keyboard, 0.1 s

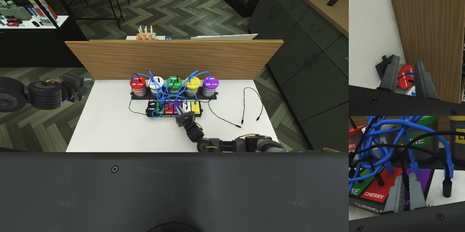R 26 641 386, -42 20 89, 91 0 42, 9. L -420 434 403, 1 59 81, 41 -74 53, 25. Base. Head 0 63. Camera 704, 0 89 46, 100 0 0

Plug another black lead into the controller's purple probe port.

R> r2 x9
